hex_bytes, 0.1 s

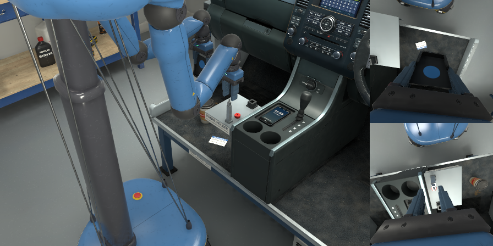R 136 909 1338, 0 100 -1, -63 0 77, 36. L 36 919 1600, 0 100 0, -63 0 78, 75. Base. Camera 1051, -3 61 79, 100 5 0

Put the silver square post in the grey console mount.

7F78128068008008009EE7FD7FD7FB8008008004FD800800800
